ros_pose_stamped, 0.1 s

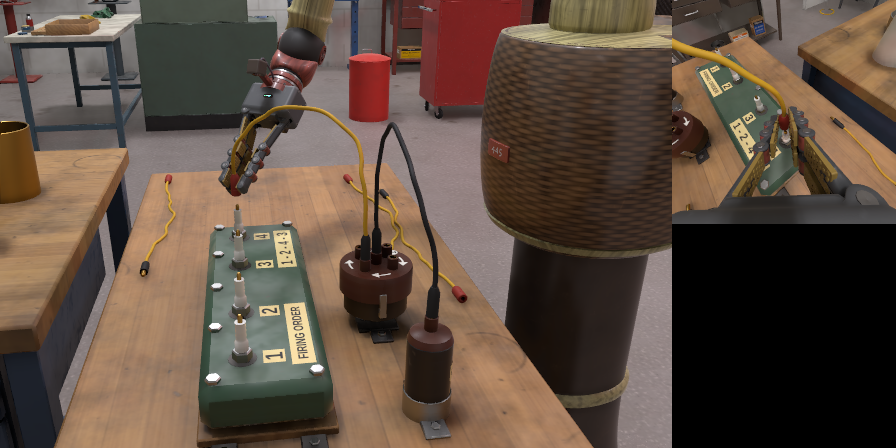R 631 -80 170, 55 53 -65, 69 -73 -1, 14. Base. Camera 803 908 512, -30 -87 -39, -95 32 0
pose: {position: {x: 0.6305, y: -0.0805, z: 0.1703}, orientation: {x: -0.844, y: -0.333, z: -0.388, w: 0.159}}
gripper: {position: 0.0143}
base: {forward: 0.0000, left: 0.0000, turn_left: 0.000}

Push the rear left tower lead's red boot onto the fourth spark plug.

pose: {position: {x: 0.6310, y: -0.0822, z: 0.1575}, orientation: {x: -0.843, y: -0.334, z: -0.391, w: 0.157}}
gripper: {position: 0.0000}
base: {forward: 0.0001, left: 0.0000, turn_left: 0.000}
